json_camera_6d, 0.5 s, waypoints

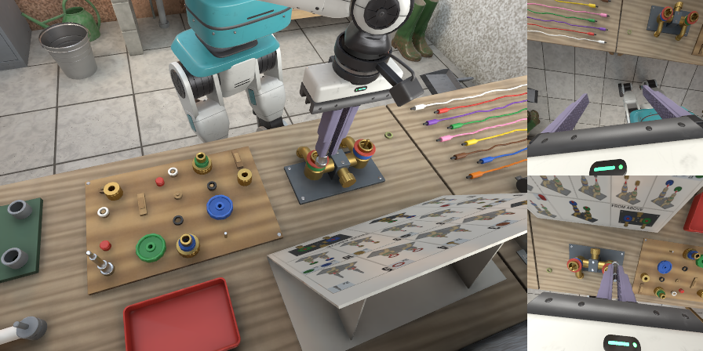R 112 -50 551, -6 56 83, -95 23 -22, 10. L 306 -468 638, -6 56 83, -82 45 -36, 128. Base. Camera 1429, 6 -56 -83
{"right": {"position": [0.112, -0.050, 0.551], "rotation": [0.313, 0.799, -0.513, -0.948, 0.227, -0.224], "gripper": 0.010}, "left": {"position": [0.306, -0.468, 0.638], "rotation": [0.568, 0.701, -0.431, -0.821, 0.447, -0.356], "gripper": 0.128}, "base": [0.000, 0.000, 0.000]}

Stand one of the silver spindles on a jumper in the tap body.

{"right": {"position": [0.221, -0.113, 0.581], "rotation": [0.313, 0.798, -0.515, -0.948, 0.229, -0.221], "gripper": 0.000}, "left": {"position": [0.306, -0.468, 0.638], "rotation": [0.568, 0.701, -0.431, -0.821, 0.446, -0.357], "gripper": 0.128}, "base": [0.000, 0.000, 0.000]}
